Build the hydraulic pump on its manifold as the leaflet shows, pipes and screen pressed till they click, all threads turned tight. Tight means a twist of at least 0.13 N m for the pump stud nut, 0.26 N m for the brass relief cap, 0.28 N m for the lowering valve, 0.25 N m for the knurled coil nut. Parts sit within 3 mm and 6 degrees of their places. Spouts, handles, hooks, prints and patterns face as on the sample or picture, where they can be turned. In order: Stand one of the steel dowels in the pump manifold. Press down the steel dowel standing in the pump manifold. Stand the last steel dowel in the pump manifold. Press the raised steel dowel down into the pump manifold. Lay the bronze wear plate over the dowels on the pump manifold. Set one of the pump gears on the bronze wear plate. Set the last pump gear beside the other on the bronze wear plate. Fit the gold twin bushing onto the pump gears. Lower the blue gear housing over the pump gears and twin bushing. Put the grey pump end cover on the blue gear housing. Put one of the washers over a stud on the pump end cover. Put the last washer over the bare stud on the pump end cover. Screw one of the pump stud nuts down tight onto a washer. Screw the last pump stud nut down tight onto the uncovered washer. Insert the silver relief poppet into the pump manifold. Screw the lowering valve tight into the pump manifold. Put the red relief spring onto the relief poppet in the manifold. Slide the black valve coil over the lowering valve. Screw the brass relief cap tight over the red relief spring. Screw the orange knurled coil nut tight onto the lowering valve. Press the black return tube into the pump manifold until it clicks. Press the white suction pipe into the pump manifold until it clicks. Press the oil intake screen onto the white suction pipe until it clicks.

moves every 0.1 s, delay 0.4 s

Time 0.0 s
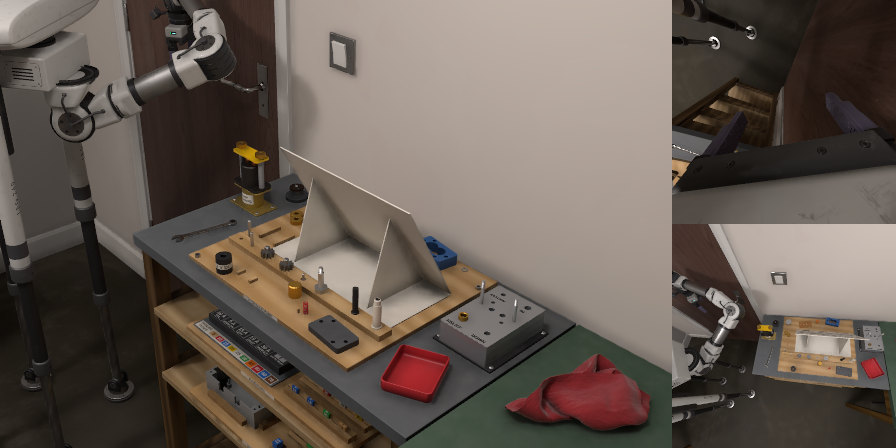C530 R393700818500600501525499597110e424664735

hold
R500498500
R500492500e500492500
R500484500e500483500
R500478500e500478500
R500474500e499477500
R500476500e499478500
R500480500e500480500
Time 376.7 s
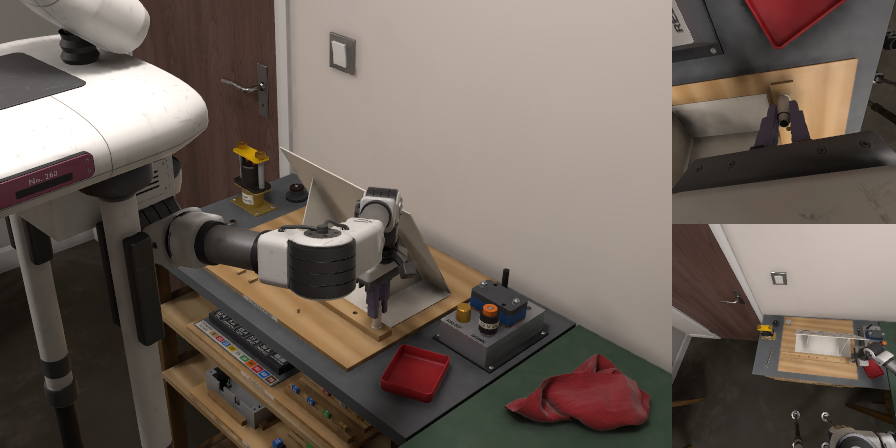C530 R517739581500600500431500428016e490658497

R500485500e497497496
R500472499500499500500e495490496
R501461499500497500500
R504452496500493500500
R507450493500489500500
R513454490500488500500
R521462489500489500500
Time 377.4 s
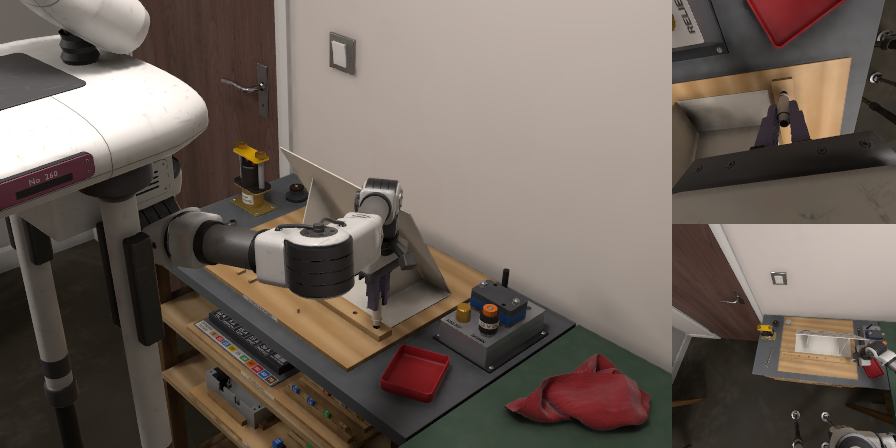C530 R517730581500600500431501427016e488653496

R529475496500490500500
R536488505500491500500
R541499517500490500500
R544505525500488500500
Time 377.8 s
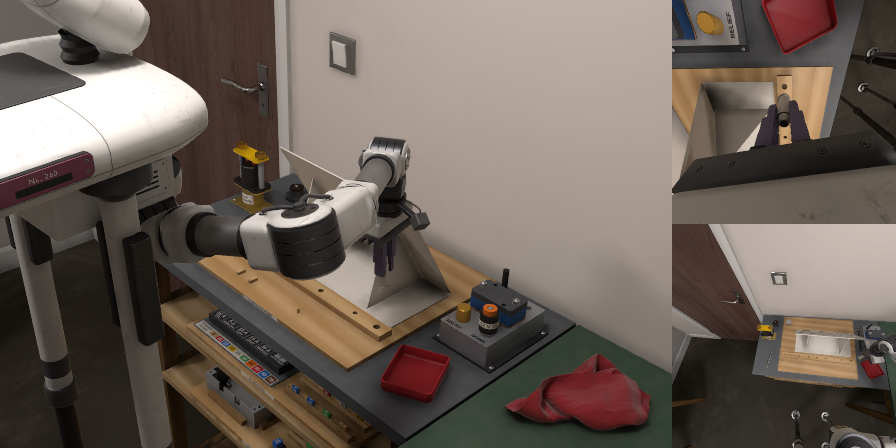C530 R521710577501600501444501417016e484645494

R546508528500488499500
R547509527500488499500
R549510522500488499500
R551511516500488499500
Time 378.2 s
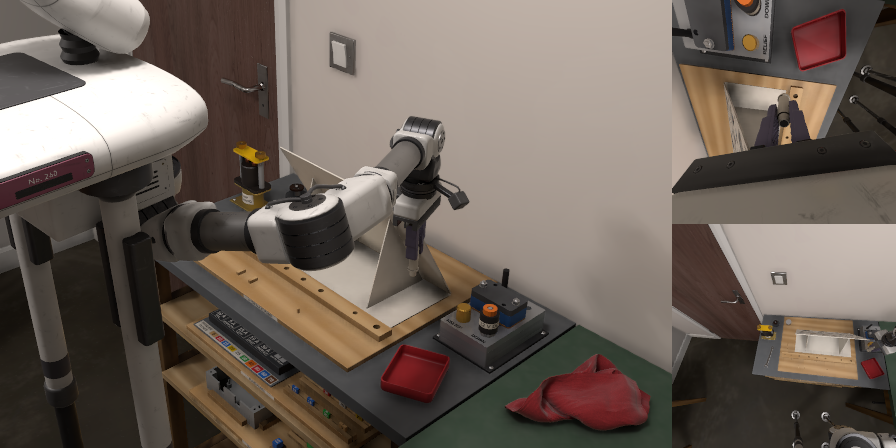C530 R537705581499600501457500410016e493647505

R553511508500488499500
R553512500500488498500
R552515493500488498500
R549520489500488499500
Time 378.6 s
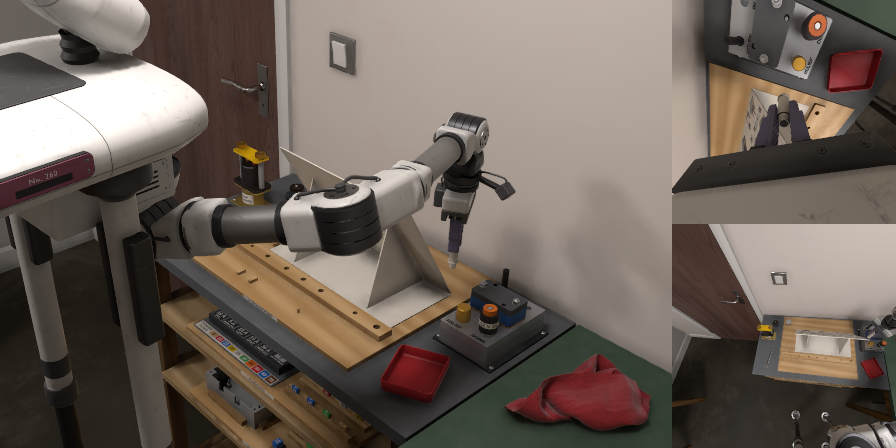C530 R558709591499600500474500403016e502653523

R539527488500489499500
R527532490500490498500
R515527494500493498500
R506518497500496499500
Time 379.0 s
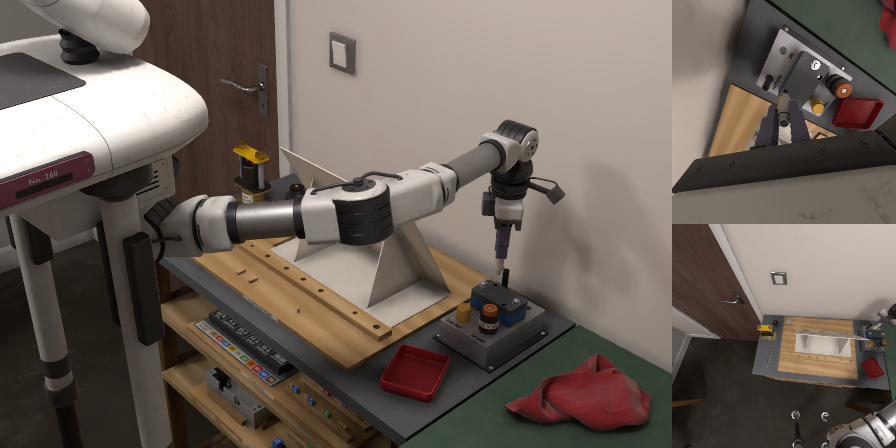C530 R580715590499600500493500400016e507661541

R502508499
hold
R500501500
hold
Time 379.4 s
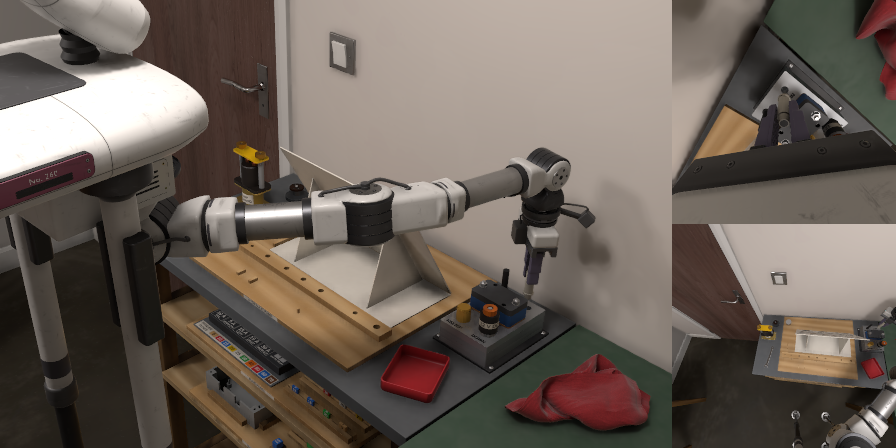C530 R590727587500600501506501400016e508667548

hold
hold
hold
R500501500
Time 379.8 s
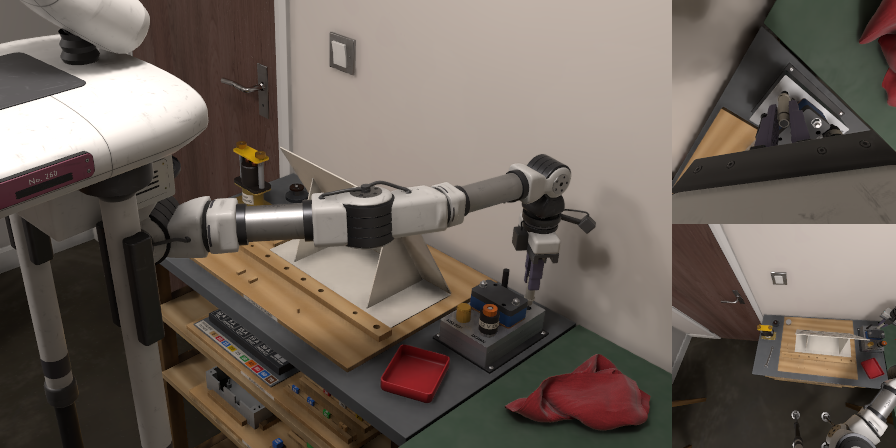C530 R590728586500600500506500400016e508668548

R500503500
R500504500
R500505500
R500506500
R500506500
R500505500
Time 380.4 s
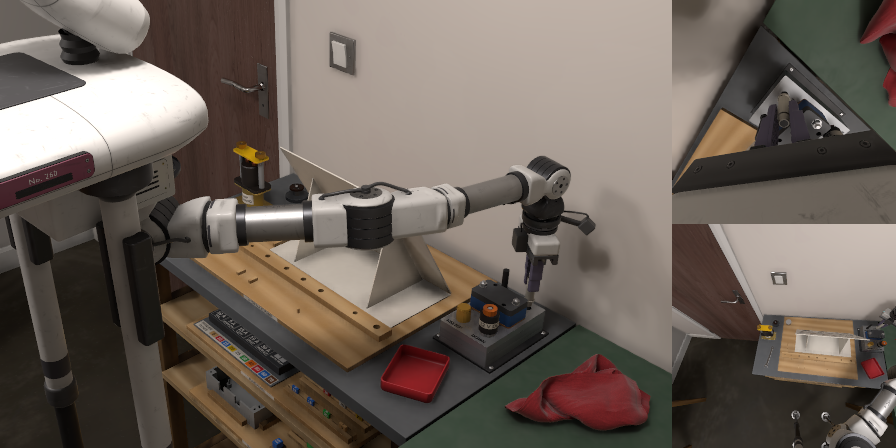C530 R590729586500600500506500400016e508668548

R500505500
R500505500
R500506500
R501506500
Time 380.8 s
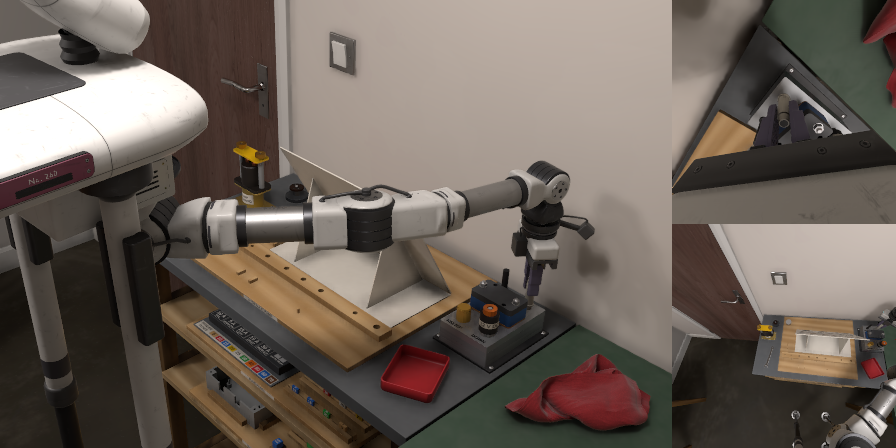C530 R590732586500600500506500400016e508670548

R501508500
R500510500
R500513500
R501515500
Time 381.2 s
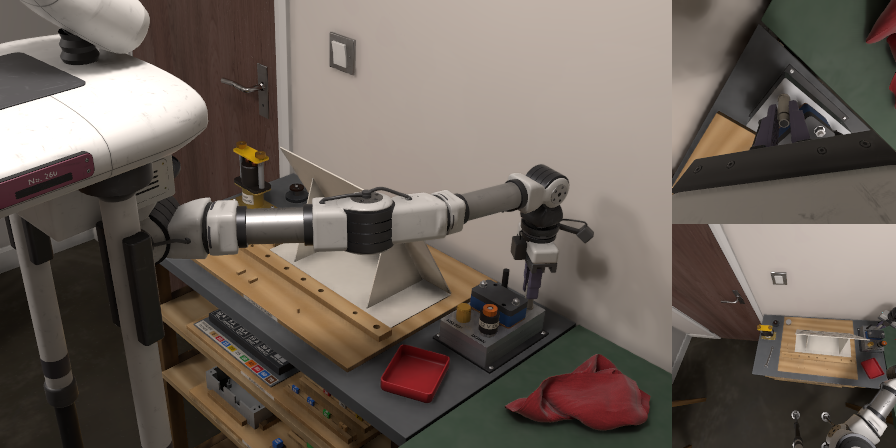C530 R590733586500600500506500400016e508670548

R501517500
R501520500
R500521500
R500522500
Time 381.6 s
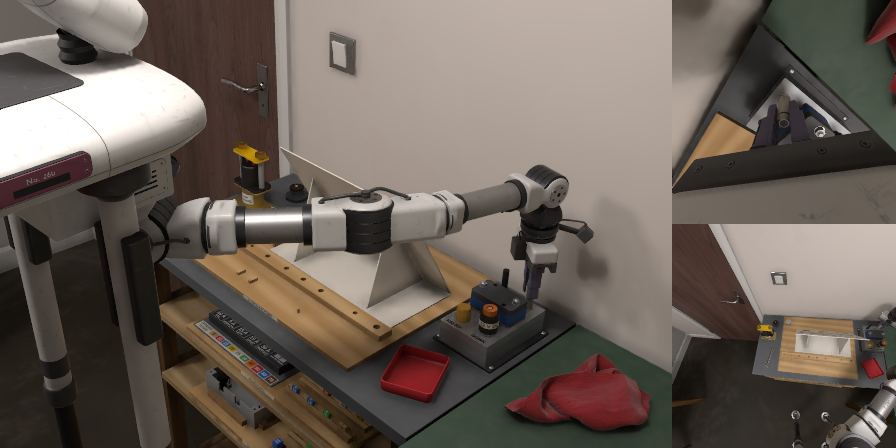C530 R590733586500600501506501400016e508671549

hold
hold
R502503501
hold
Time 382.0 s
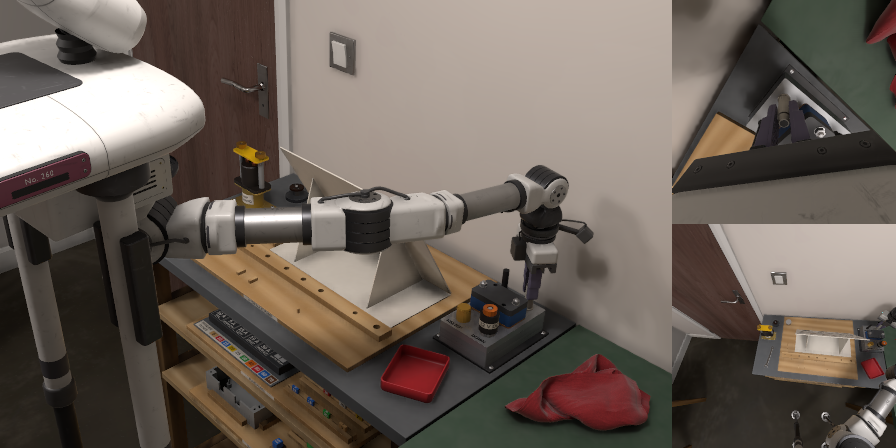C530 R590733586501600500506500400016e508671549

hold
hold
R500500500
hold
hold
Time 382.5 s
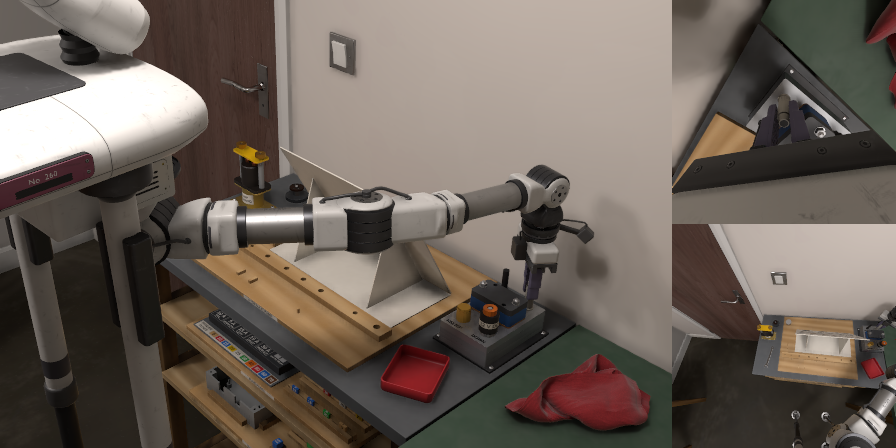C530 R590733586500600500506500400016e508671549

hold
R500500500500500500500
hold
hold
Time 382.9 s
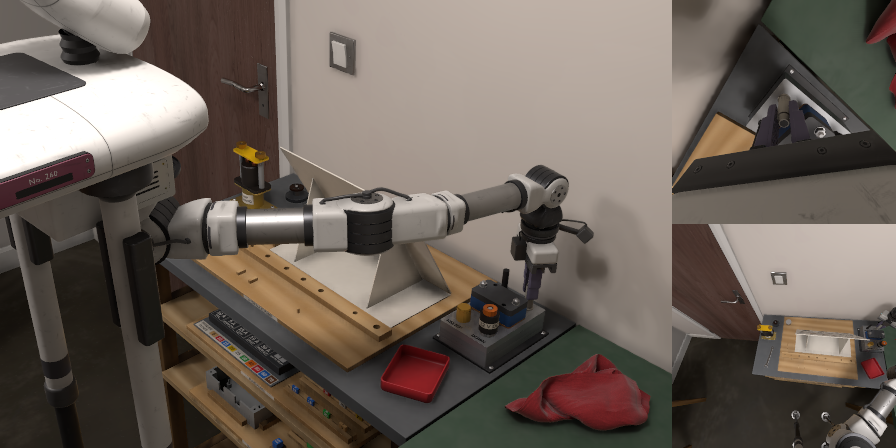C530 R590733586500600500506500400016e508670548

hold
R500500500500500500510
R500500500500500500508
hold
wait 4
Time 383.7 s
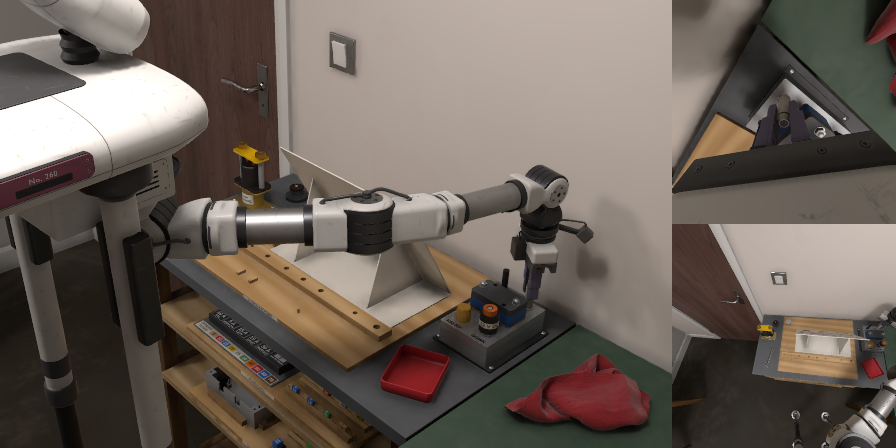C530 R590733586500600500506500400016e508670548

hold
R500502500
R500501500500500501500
R500485500
R499466501
R493461507
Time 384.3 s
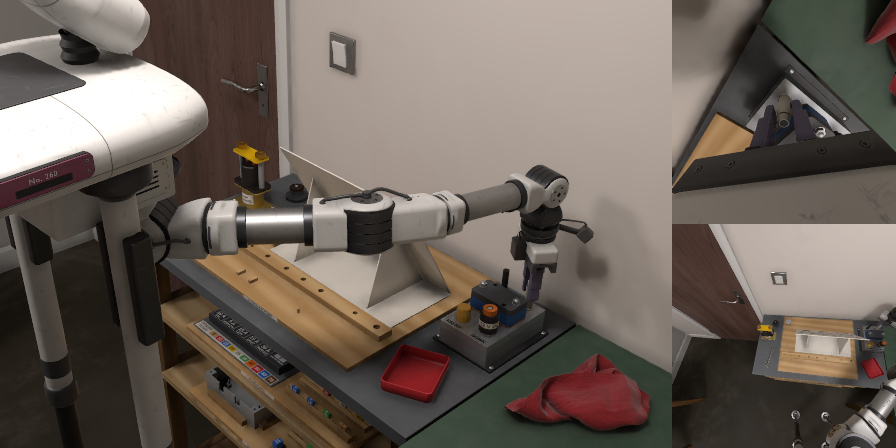C530 R590733586500600500506500400024e508670548

R486468515500500500533
R477477525
R469482534
R464488539
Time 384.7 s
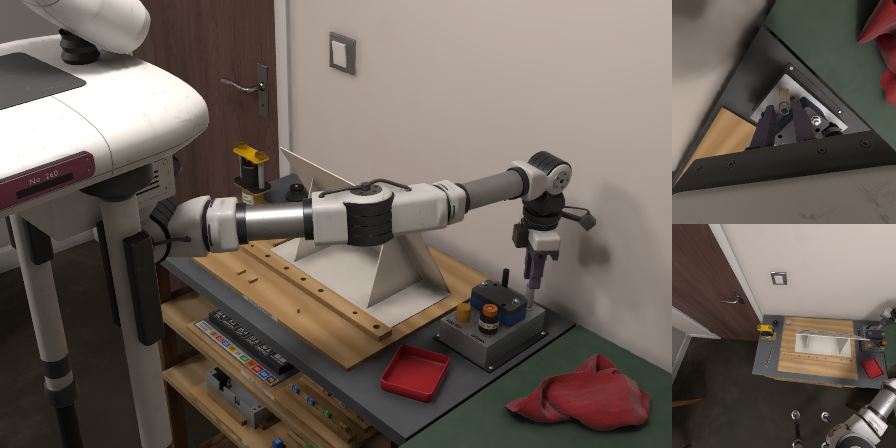C530 R589722588500600500506500400024e508665548

R463492540
R463496540
R463497541
R464498541
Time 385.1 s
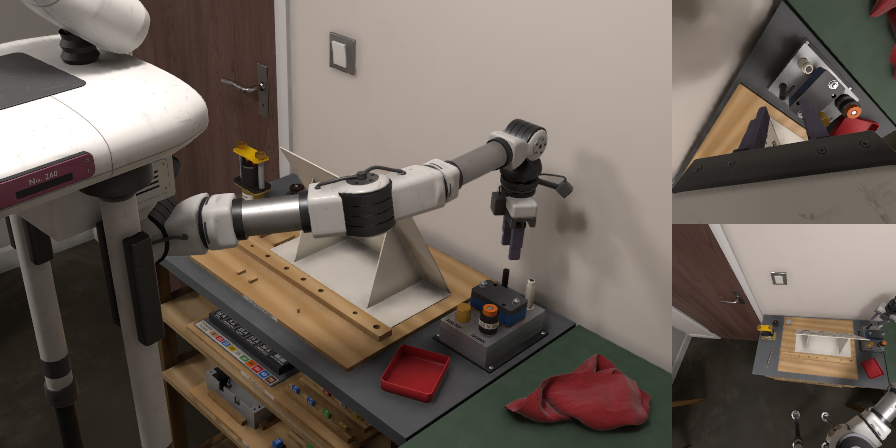C530 R577714602500600500506500400056e507659544

R464500541
R464502541
R465502541
R465503542
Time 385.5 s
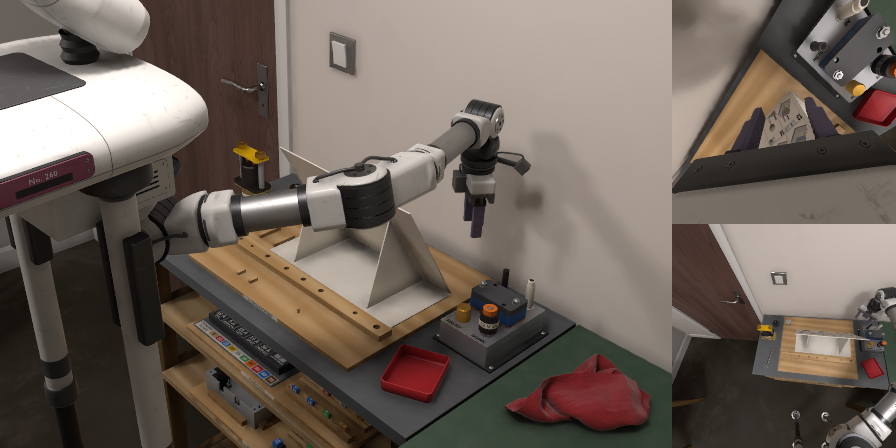C530 R561712620500600500506500400057e506656547

R465504542
R465504542
R465505541
R465506542
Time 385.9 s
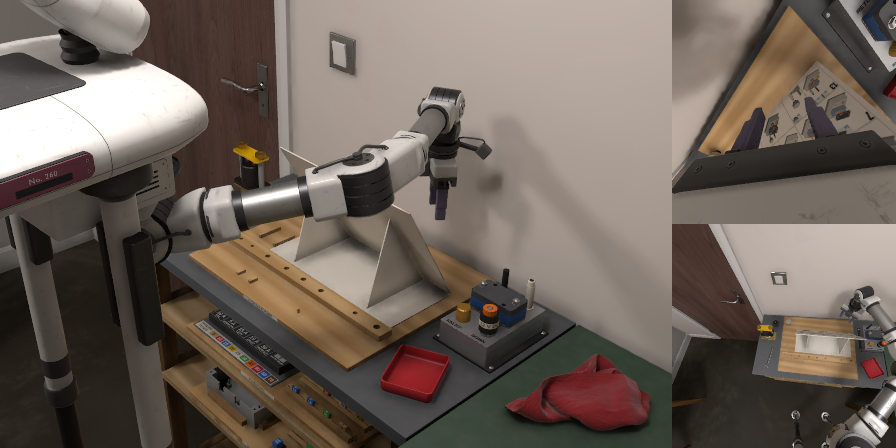C530 R545713638500600500506500400057e506655556

R466507542
R467507542
R467507542
R466508542
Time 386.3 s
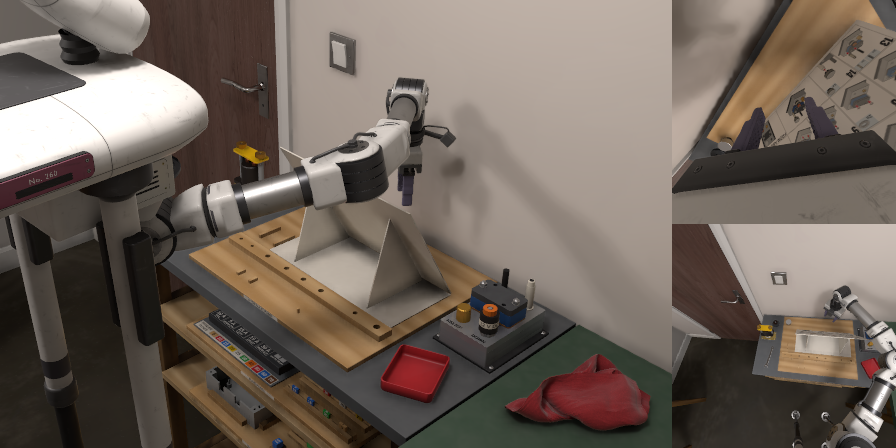C530 R530715657500600500506500400057e504656570

R466509542
R467510542
R468511542
R468514542
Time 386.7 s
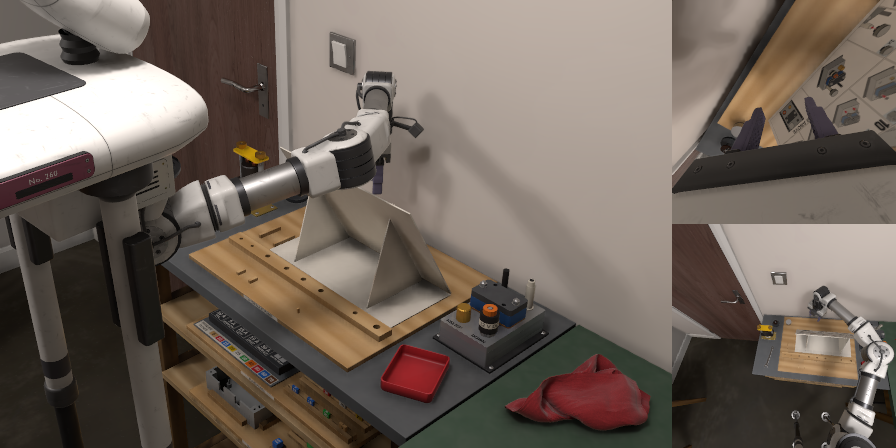C530 R515718675500600500506500400057e499658586

R469517540
R472522535
R478524529
R487521518
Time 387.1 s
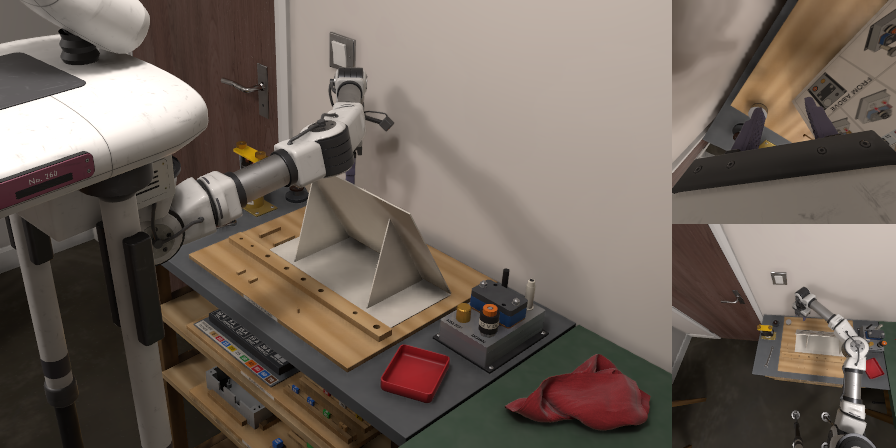C530 R501724694500600500506500400057e488662604

R495516507
R499509501
hold
hold
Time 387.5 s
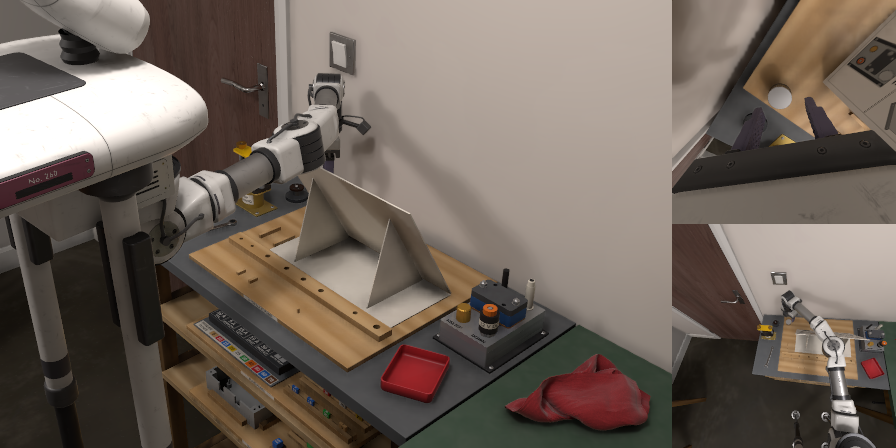C530 R491733706500600500506500400057e477669617

hold
Re499494502
Re497489502
R499500500e496486503
Re496487503
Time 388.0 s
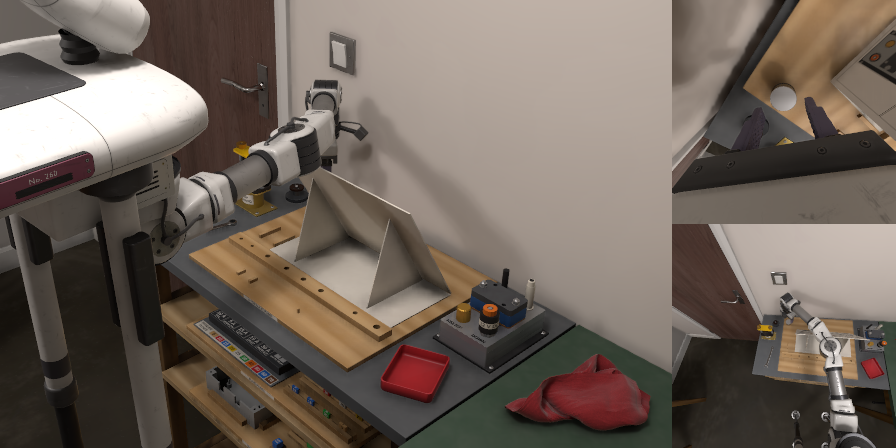C530 R491736707500600500506500400057e476670617

R500499500e496486503
R500501499499500500500e493489504
Re493490503
hold
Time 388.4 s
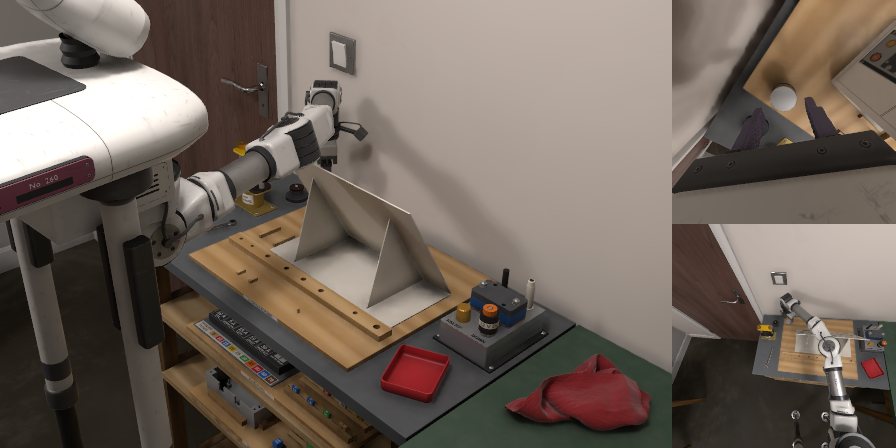C530 R491735707500600500506500400057e475664618

hold
hold
R501508500
R501516501
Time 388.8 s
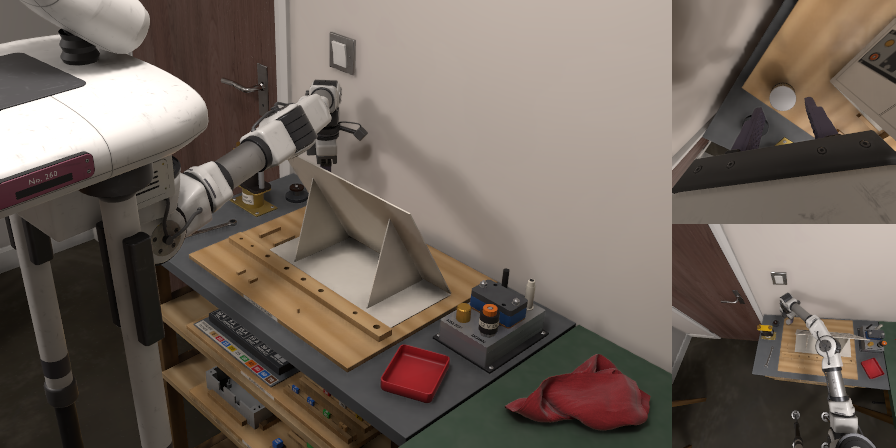C530 R491735707500600500506500400057e473661619

R500523501
R500525500501499500500
R500520500
R500512500500500500500
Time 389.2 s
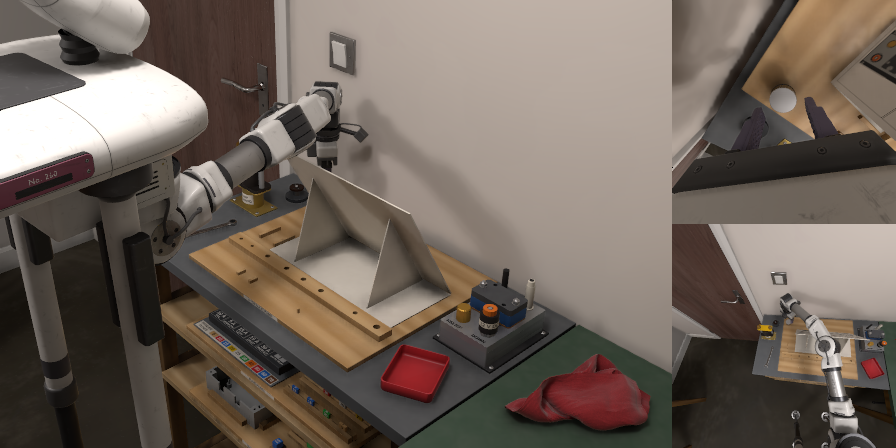C530 R491739707500600500506500400057e472663620

R500506500
hold
hold
R500500500500500500460
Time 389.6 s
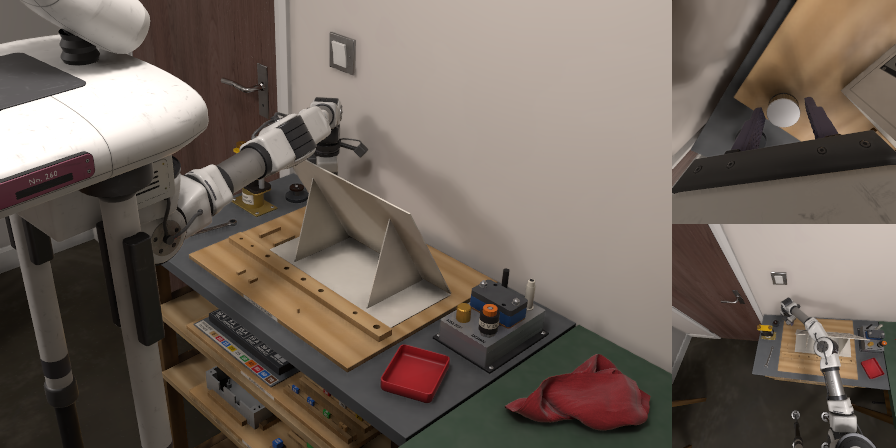C530 R491747707500600500507500400057e472668621

R500500500500500500460
R500500500500500500460
hold
R500500500500500500460
R500500500500500500490
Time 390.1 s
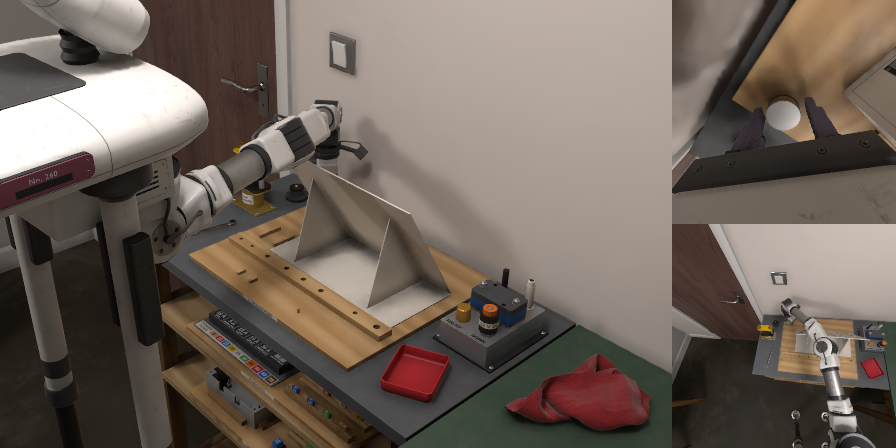C530 R491748707500600500507500400057e472668621

R500500500500500500490
R500500500500500500490
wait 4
R500493500
R502486498
R509477489
R516472479
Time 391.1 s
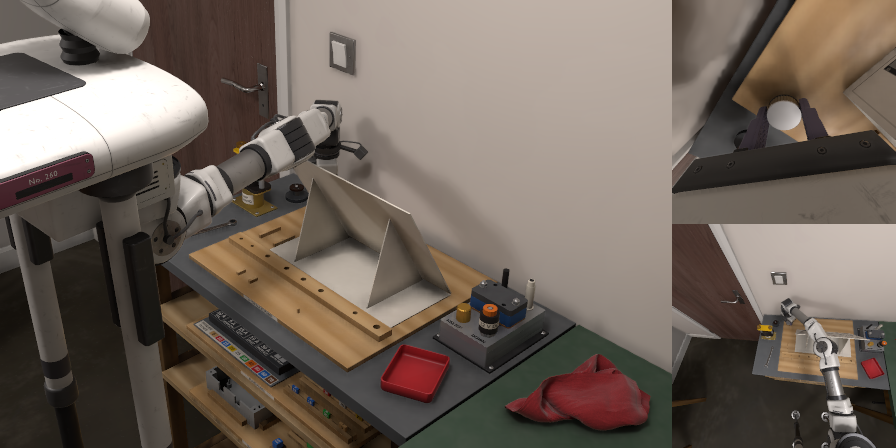C530 R491748707500600500507500400042e472668621

R524472470500501501500
R528476464
R531480461
R532483459
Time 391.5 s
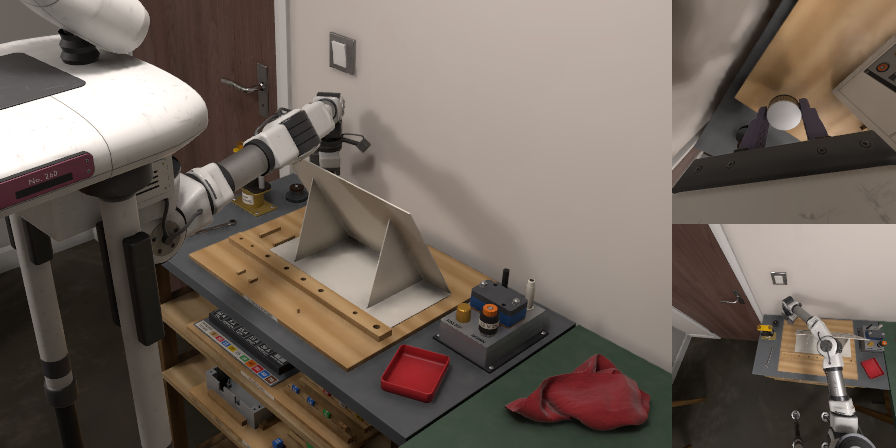C530 R495739702501600500507500400042e478660615

R532485459e522485462
R532485459500501500500e521489462
R533486459
R533487459
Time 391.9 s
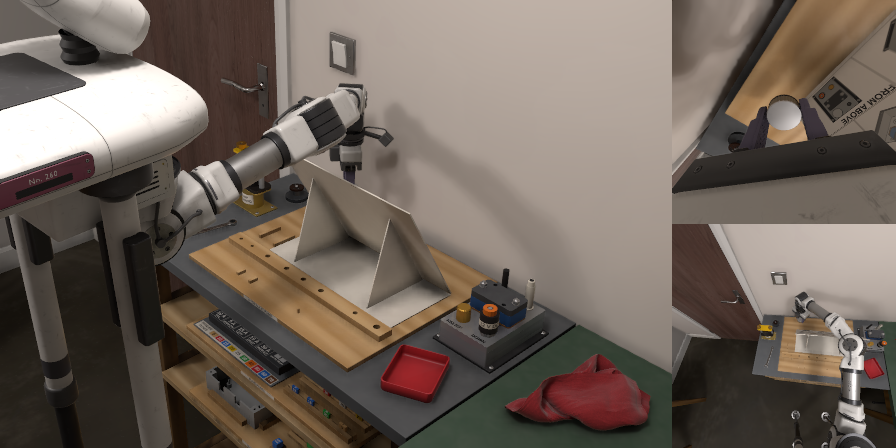C530 R508730686500600501506501400042e489649599

R533487459e513494465
R533487459e513499464
R533488459499501500500e510499467
R534488459
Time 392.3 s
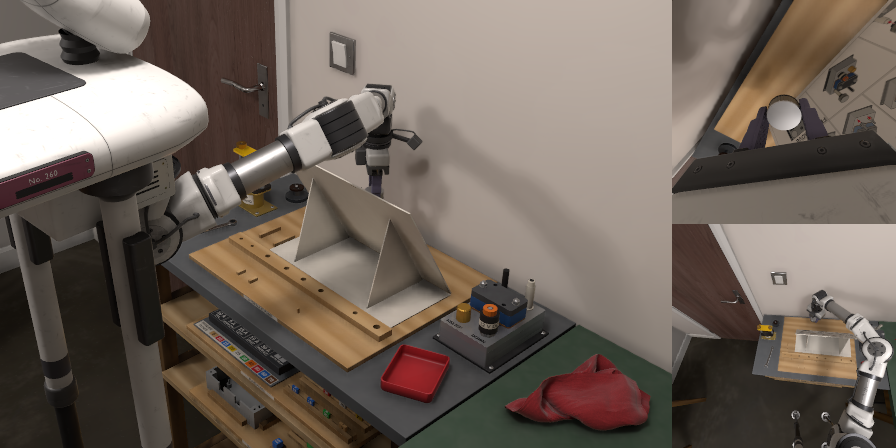C530 R522723667500600501506501400042e497644582

R534487460
R534488459
R534489459500501500500
R534490460
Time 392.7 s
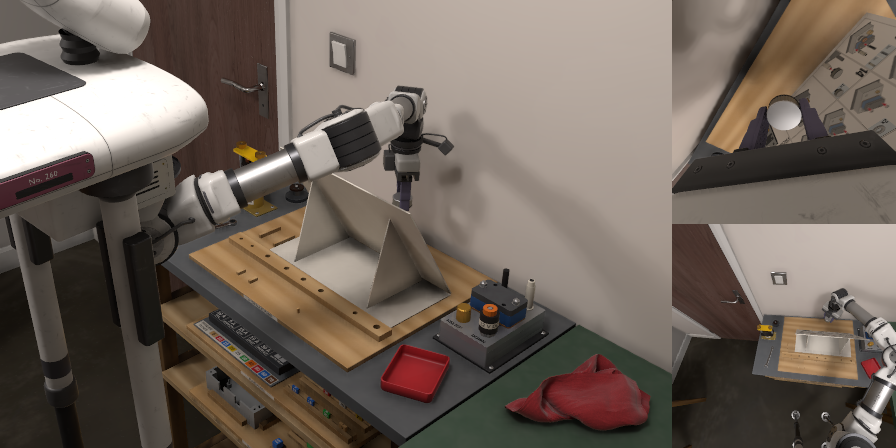C530 R537718649500600500505500400042e501643567

R534492460
R535493460
R536494459
R536496460
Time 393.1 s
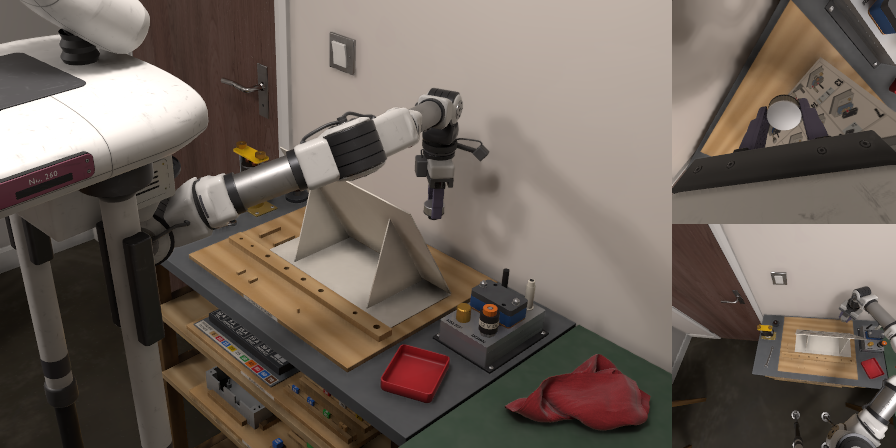C530 R552713631500600500504500400042e502642556

R536498460500501499500
R537500460
R537503460
R536507462
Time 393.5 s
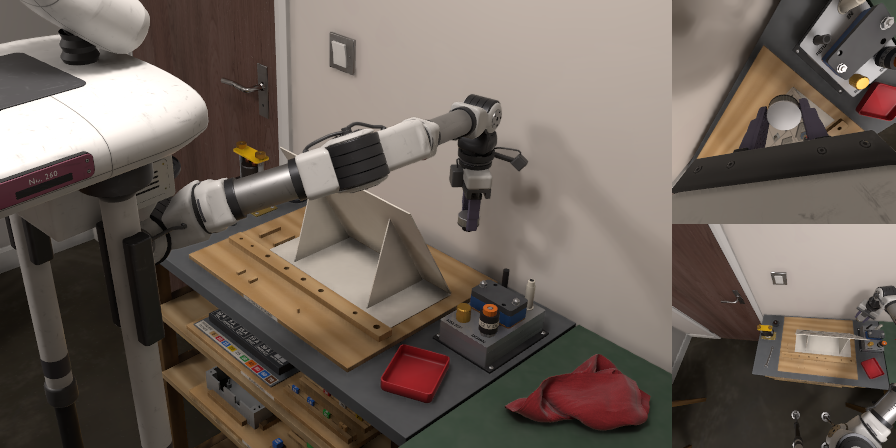C530 R567710613499600500504500400042e503644549

R532514466500501500500
R526519472
R516519483
R507515493
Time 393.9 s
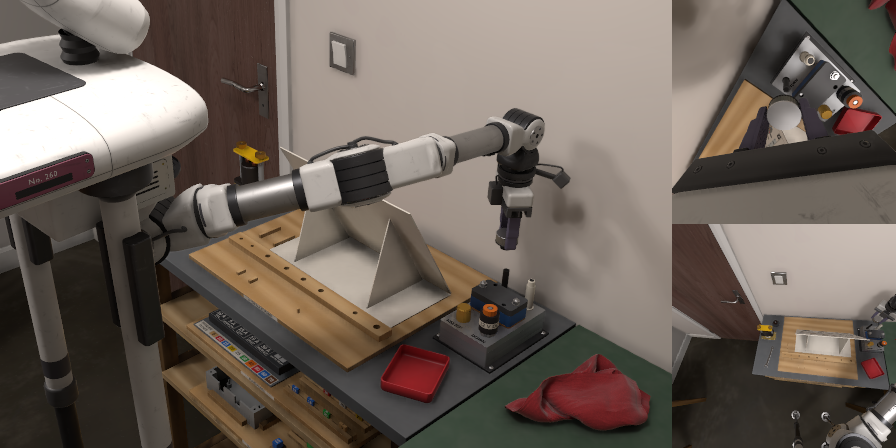C530 R583711595500600500503501400042e505651548

R502508499
hold
hold
hold
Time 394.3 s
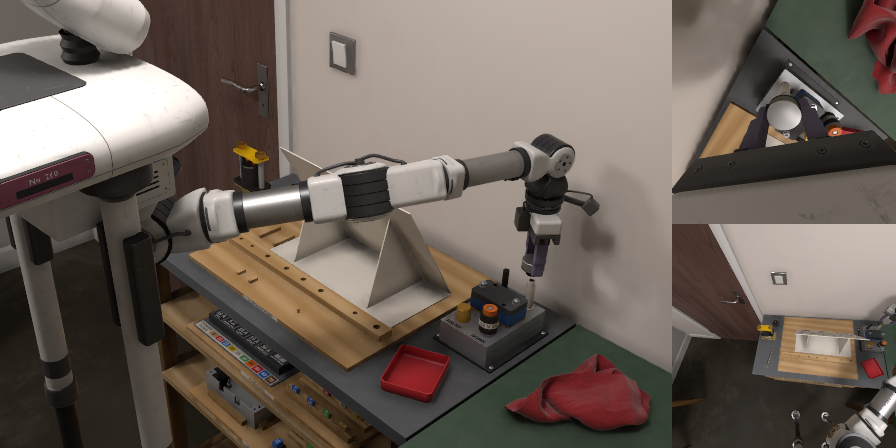C530 R590719586499600500502500400042e507659552

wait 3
R500501500
R500502500
R500504499
R500505499
R500505500
